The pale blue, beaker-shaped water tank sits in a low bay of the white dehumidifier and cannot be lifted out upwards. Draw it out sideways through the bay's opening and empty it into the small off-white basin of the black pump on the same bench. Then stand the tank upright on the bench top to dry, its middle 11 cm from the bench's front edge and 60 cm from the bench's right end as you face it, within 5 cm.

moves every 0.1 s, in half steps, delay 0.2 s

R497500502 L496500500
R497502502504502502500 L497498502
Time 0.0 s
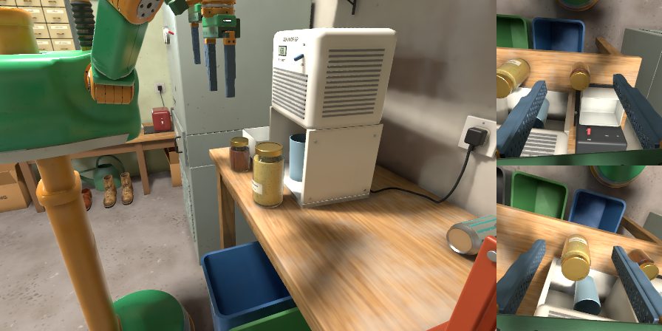C524 R483523401499600500451500587080e457480362 L465513461501600500452501588080e420475473

R495508508508508505500 L498496504499500498500
R495516515513514511500 L498496504
R492522521522520517500 L496494505498500497500
R492526530530526524500 L496492505498498497500e498500513
R491530540537534527500 L496490505500498496500e502502511
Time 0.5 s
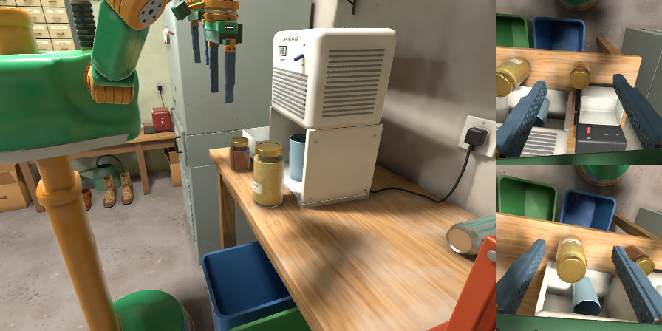C524 R482527404491599511461486591080e458483359 L465512462502600499452502588080e420475473

R494528545539540530500 L499488505499498494500
R496524549541540534500 L497486507497500495500
R500522551539540535500 L494482510496500493500
R505520551537542534500 L496478512498498492500
R507518551537542534500 L495476515497498490500
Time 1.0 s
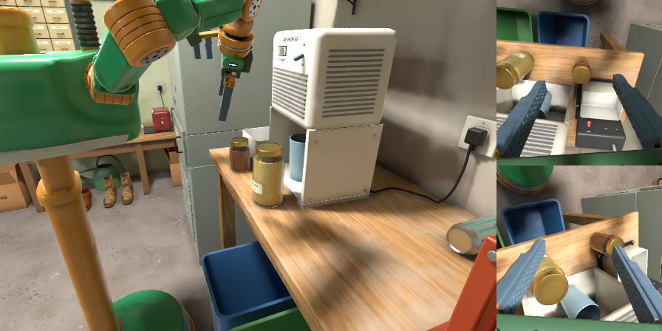C524 R481534416475584548499451587080e461494353 L465508463506600497451506587080e419474475

R511518549536542537500 L495474515496498489500e492496518
R513518548534542538500 L495472515496498489500e493496516
R515518549531542537500 L493470516496498489500
R517518548530544538500 L493470516496498489500
R516520546529544541500 L491470517496498489500
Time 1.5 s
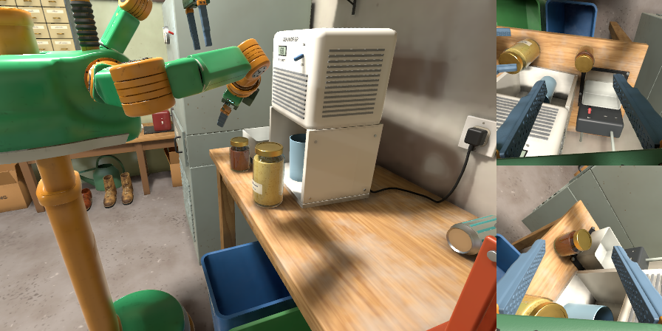C524 R485539431477549584555435553080e461515347 L465500467518598493451515586080e415472480

R516524546526544540500 L491470517496498489500
R519526547525544541500 L491470517495498487500
R519526547523546542500 L490470515495498487500
R518526545520546542500 L489470516496498489500
R518524543518546538500 L487470517496498489500
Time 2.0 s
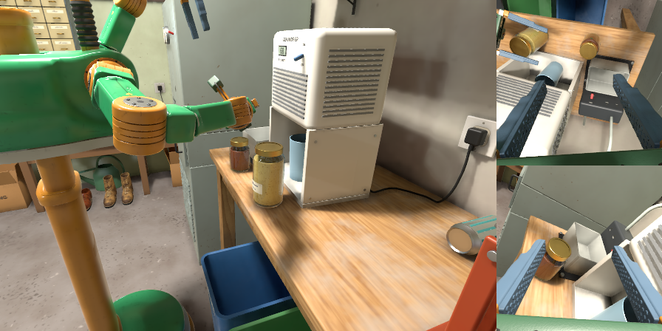C524 R491546444502521598591459507080e458526346 L463491471529595488451525584080e410470484

R521522539514546536500 L489472516496498489500
R524518532511546533500 L488472514497498488500
R527518526508548533500e532512530 L486474515497498488500
R530520519502548531500e527530537 L485476514496498489500
R533524513495548531500 L487478513497500490500
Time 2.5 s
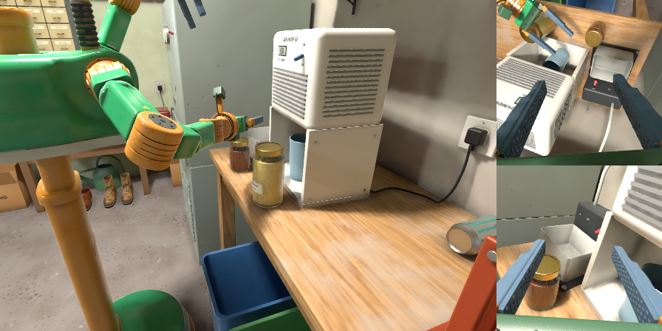C524 R497551454534514593594491467080e462532350 L461484475539591486453533582080e406469486

R534524506491548528500 L488480512498500492500
R532524499488548526500 L490482511496500493500
R530520492483548522500 L491486508496498493500
R527512484477548516500 L491490505499498494500
R525502476476546510500 L491492505500500496500
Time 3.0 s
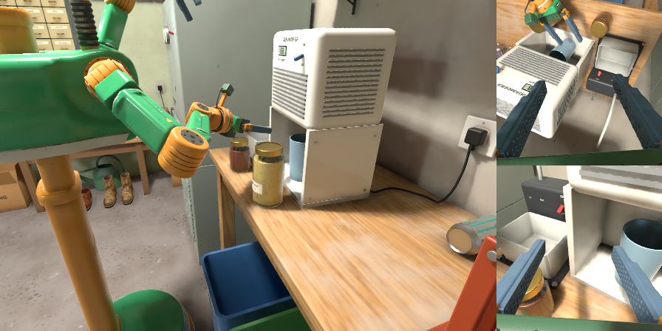C524 R506557457565533569569511429080e469543363 L458478478546587483456540580080e402468489

R521492469476542503500 L493494504
R517488469480534498500 L494494501499500498500
R510486478486522497500 L496494500498500497500
R505490485493512497500 L496496500
R500496493497506499500
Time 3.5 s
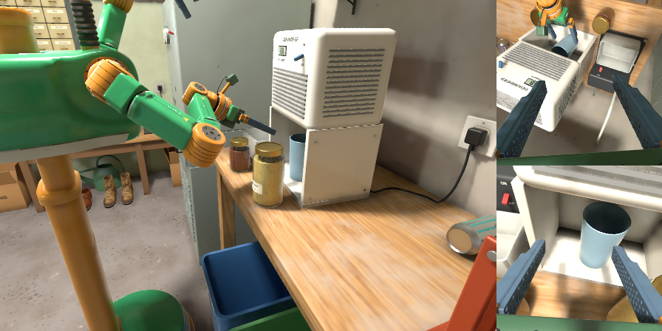C524 R512557451582547534539498408080e475547384 L457476479549585482457542580080e400467489

hold
hold
hold
hold
L495500499
hold
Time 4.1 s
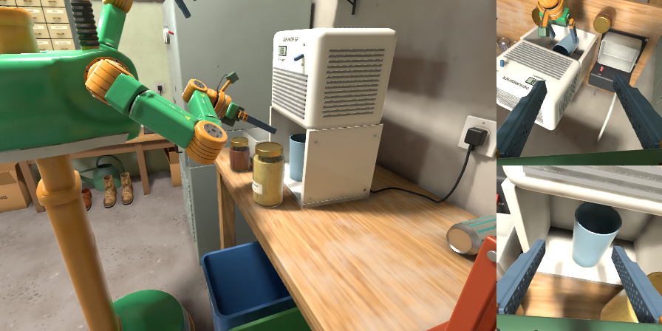C524 R513556450583547529535495407080e475546387 L457476480550585482457542580080e399467490

hold
hold
R508502502500500500465
R521506508
R541512518
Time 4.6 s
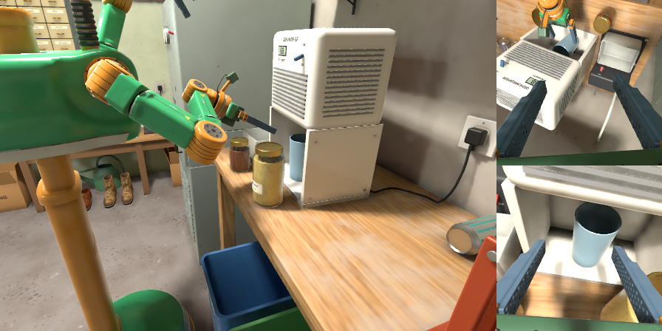C524 R514556450583547529535495407077e475546387 L456476480550585482457542580080e399467490

R554516524
R560518527
R560518527
R550518521501498497500
R540518516
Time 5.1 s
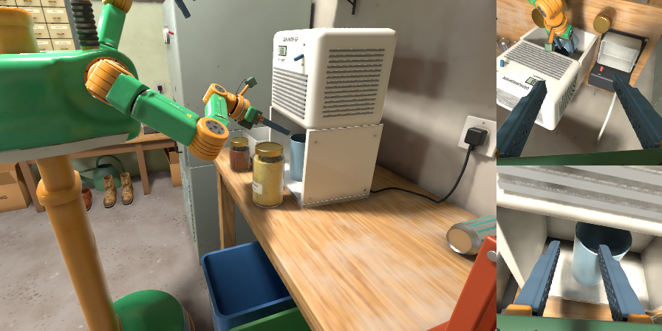C524 R529561457583548529535495406045e476545390 L457476480550585482457542580080e399467490

R532518514
R527516510
R521514508
R516510507
R508506502
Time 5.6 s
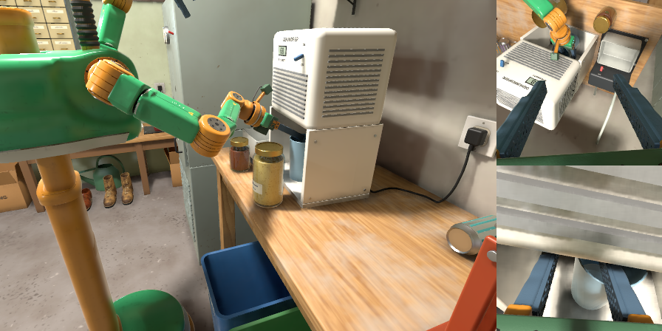C524 R538566461583547529535495407045e476545394 L456476480550585482457542580080e399467490

hold
hold
hold
R497498499500500500460
R497498499500500500460
R497498499500500500467
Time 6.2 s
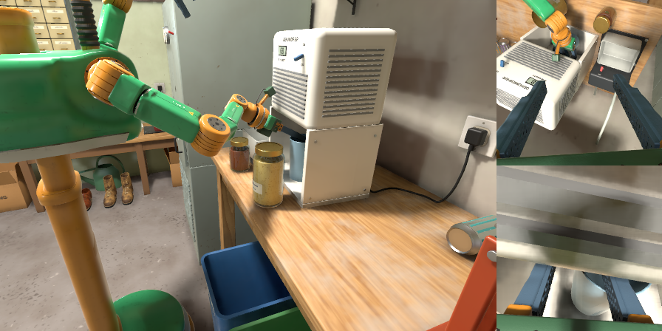C524 R539567461583547529536495407044e476545394 L456476480550585482457542580080e399467490

hold
hold
hold
R490492499
R479484496501498497500
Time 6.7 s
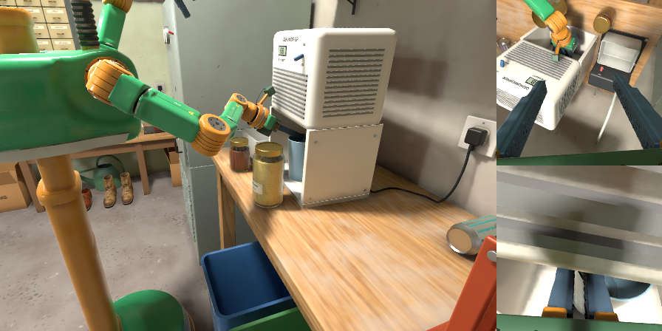C524 R539567461583547529536495407008e476545394 L456476480550585482457542580080e399467490

R462474495501496497500
R444468496499494498500
R435466497498490497500
R432470496498488497500
R426474497497486499500
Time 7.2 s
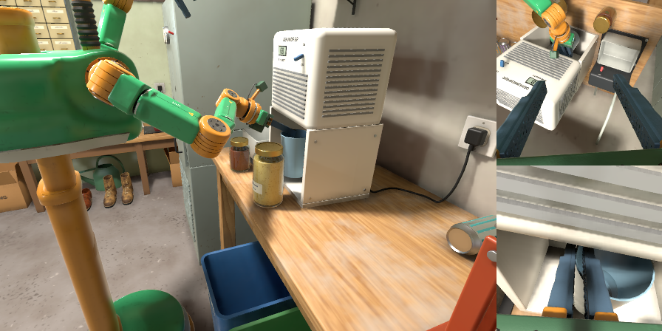C524 R529561460582546533539495408008e477545390 L457476479550585482457542580080e399467490

R424476501497484502500
R429480503496482505500
R439482504496480505500
R458486504498484504500
R476490503498490504500
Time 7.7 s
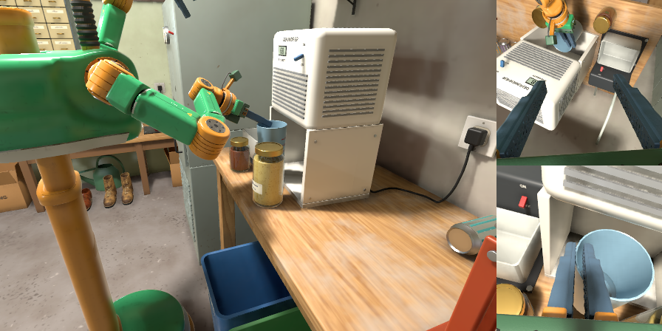C524 R510555460576549543553493415008e477544388 L456476480550585482457542580080e399467490

R489494502
R496496500
hold
hold
R493492500500498500500
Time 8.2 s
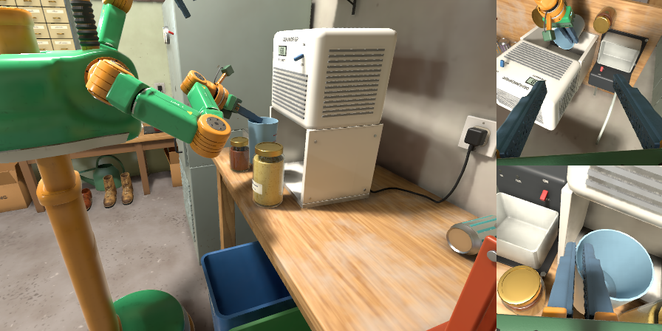C524 R506553460572551547558493419008e477543388 L457476480550585482457542580080e399467490

R487486501500494500500
R480474505498488501500
R475464508499484503500
R469452514500480504500
R463444520500476504500
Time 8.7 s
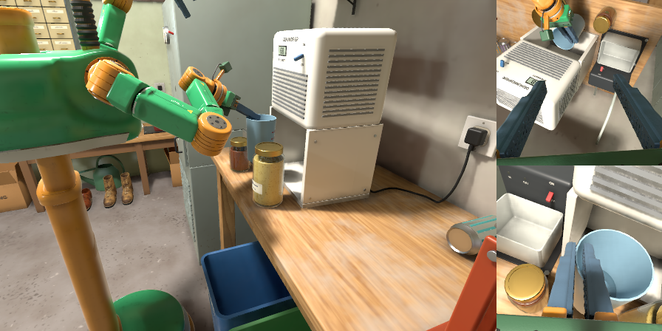C524 R502549461568553551563494423008e479540388 L457476480550585482457542580080e399467490

R463440531500472504500
R465440547501472502500
R464448565503478498500
R465460582507484496500e495484570
R471474592507492496500
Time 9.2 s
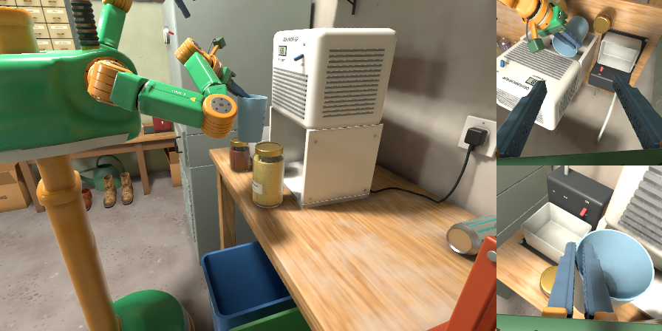C524 R493534470552555565579497439008e482531398 L457476479550585482457542580080e399467490

R479486598508500498500
R489494599510506501500
R499498596512510504500
R511502589516514511500
R519506582521514515500
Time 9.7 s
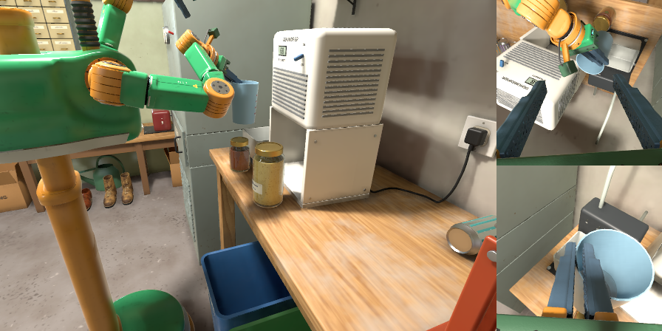C524 R488530497551551569580500440008e476527419 L456476480550585482457542580080e399467490

R524510567524514516500
R525512550525514518500
R524514537527512519500
R522518529527512519500
R522520522527512519500
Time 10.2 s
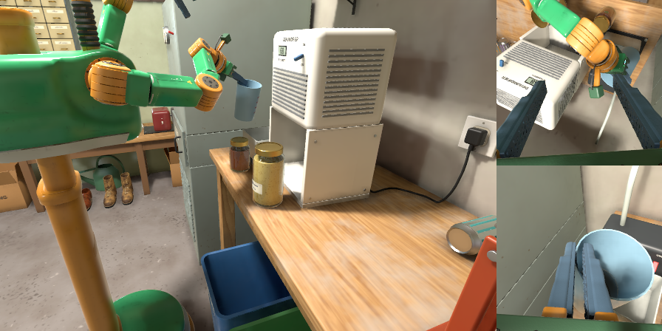C524 R493532516552546572571523434008e470528427 L456476480550585482457542580080e399467490

R521522520526510517500
R518522515523508514500
R512518509519506512500
R508514505513504511500
R504508500509504507500
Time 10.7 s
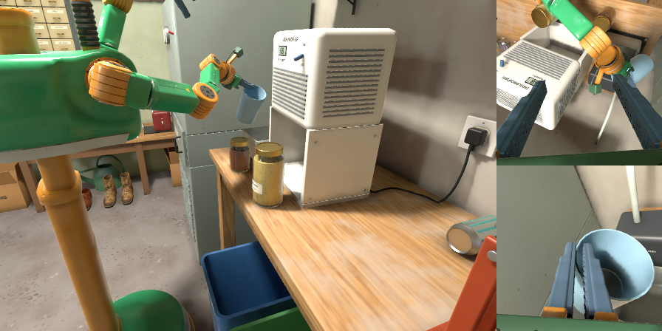C524 R500537523552536578559550437008e466533428 L456476480550585482457542580080e399467490

R501504497
hold
hold
hold
R500498496503500501500
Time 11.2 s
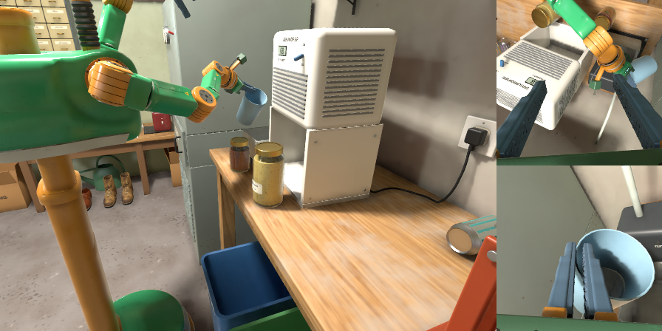C524 R501539525552534579555558439008e465535429 L456476480550585482457543580080e399467490

hold
R501502495504500502500
R502506492510500506500
R503512489518500510500
R505516485523500514500
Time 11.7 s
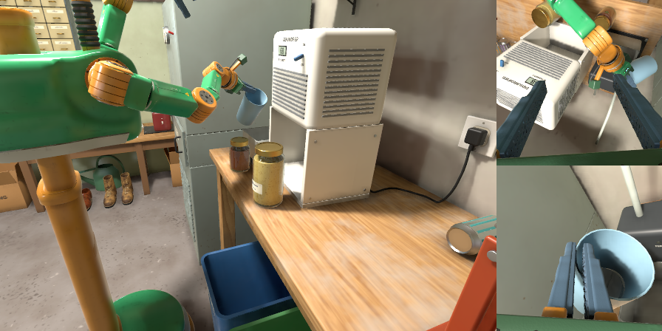C524 R501540524551532580554560441008e465537427 L456476480550585482457543580080e399467490

R506518483525502515500
R508516482525502515500
R507512484523500514500
R504510488517500513500
R504506488515502510500
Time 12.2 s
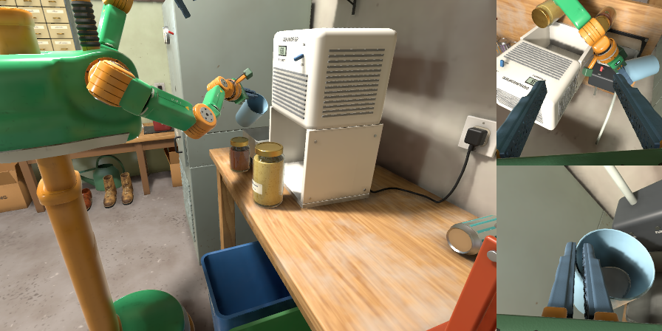C524 R503544521548520586544579457008e465547420 L456476480550585482457543580080e399467490

R503504489513500506500
R501504490511500507500
R502504492511500507500
R502502492513500506500
R503502489511500507500
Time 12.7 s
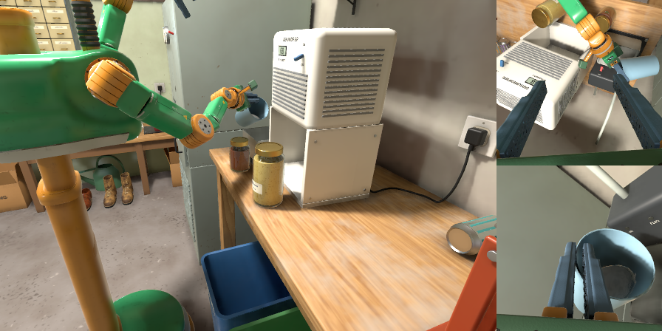C524 R505546519546514588538586466008e464550418 L456476480550585482457543580080e399467490

R503502489511500507500
R503502489511500507500
R503502489511502507500
R504500491513502506500
R502502492514500508500
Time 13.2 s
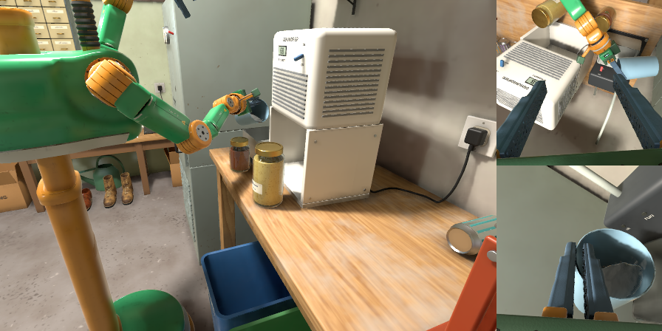C524 R506547516545507589531592477008e462554415 L456476480550585482457543580080e399467490

R501502490512500509500
R503502489511500507500
R504500491511500507500
R503500489511500507500
R503500489511500507500
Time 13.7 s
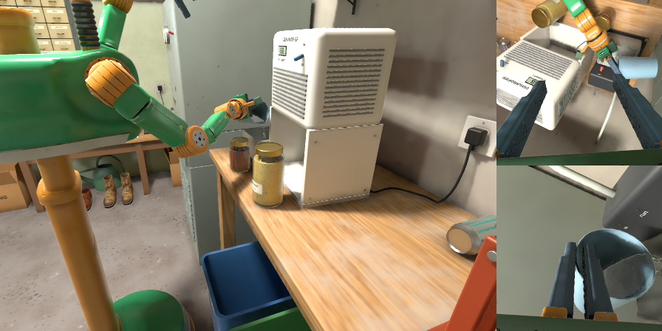C524 R507548515545500589525596487008e460556414 L456476480550585482457543580080e399467490

R503498489513500506500
R503498489513500506500
R504500491511502507500
R506500490511502507500
R504498488514500508500
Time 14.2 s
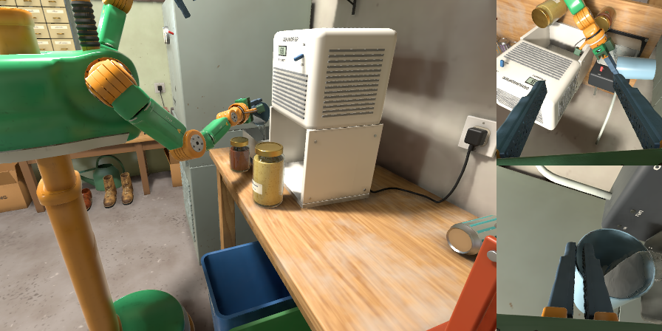C524 R509548512545493589518598499008e458558413 L456476480550585482457543580080e399467490

R504498488515500510500
R505498485518500510500
R507496484519500512500
R507496484520500514500
R507494484522500513500
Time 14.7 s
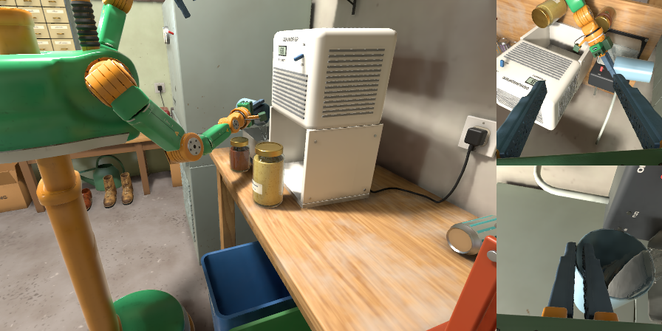C524 R511548509546484587509599513008e457560412 L456476480550585482457543580080e399467490

R509492483522502513500
R507494484520502514500
R505496485516500511500
R503496489511500507500
R501496495507500503500
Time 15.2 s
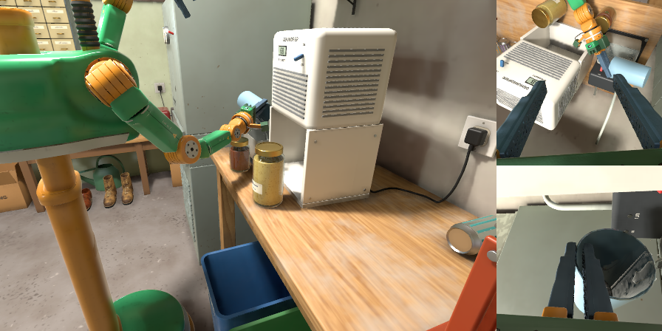C524 R513547505549474583496595532007e455561412 L456476480550585482457542580080e399467490

hold
hold
hold
hold
hold
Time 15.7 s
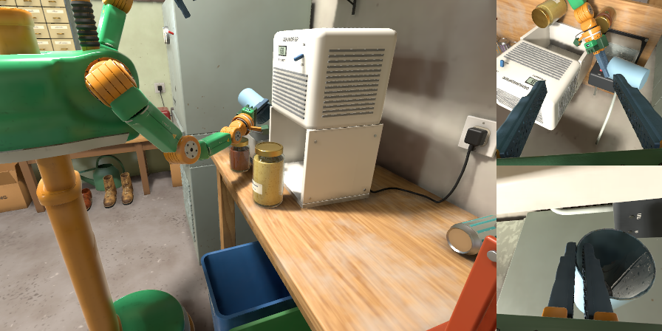C524 R514547504550472582494593535007e455560412 L456476480550585482457542580080e399467490

hold
hold
hold
R498498497
hold
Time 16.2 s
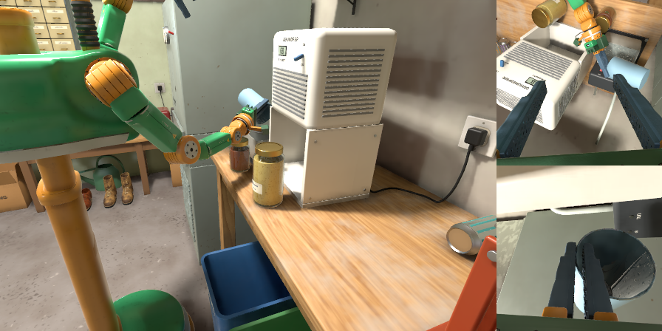C524 R514547504550472582494593535007e455560412 L456476480550585482457542580080e399467490

hold
hold
hold
hold
hold
